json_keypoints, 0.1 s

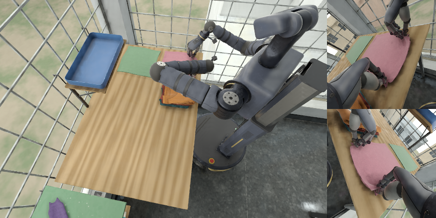R 499 -157 19, 0 0 -100, 38 92 0, 0, tips 15 38 125, 22 53 126, 4 52 126, -13 47 122, -28 49 109. L 393 -1 19, 0 0 -100, -100 4 0, 0, tips 15 -40 125, 22 -47 124, 4 -52 126, -12 -47 122, -28 -49 110. Base. Camera 24 641 934, 33 -32 -89, -73 -68 -2
{"right": {"points": [499.2, -157.2, 138.7, 495.1, -166.0, 18.6, 502.8, -147.5, 18.7], "thumb": [15.3, 38.1, 124.8], "index": [21.6, 52.7, 126.2], "middle": [4.4, 51.7, 125.9], "ring": [-12.8, 47.3, 121.8], "little": [-27.8, 49.0, 108.9]}, "left": {"points": [393.0, -1.1, 138.5, 382.8, -0.9, 18.5, 402.8, -1.7, 18.5], "thumb": [14.8, -40.5, 124.5], "index": [21.7, -46.6, 124.4], "middle": [4.4, -52.1, 125.9], "ring": [-12.3, -47.0, 121.9], "little": [-27.6, -49.1, 109.5]}, "base": [0.0, 0.0, 0.000]}

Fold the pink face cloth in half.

{"right": {"points": [501.1, -156.1, 145.8, 497.1, -164.8, 25.8, 504.9, -146.4, 25.8], "thumb": [19.9, 73.7, 106.3], "index": [18.9, 33.1, 116.5], "middle": [4.8, 40.9, 120.5], "ring": [-12.8, 47.2, 121.7]}, "left": {"points": [395.0, -0.1, 146.2, 384.8, 0.0, 26.3, 404.9, -0.7, 26.2], "thumb": [19.6, -74.9, 106.9], "index": [18.3, -29.8, 115.5], "middle": [4.9, -40.6, 119.8], "ring": [-12.3, -46.9, 121.9], "little": [-28.0, -49.8, 109.5]}}
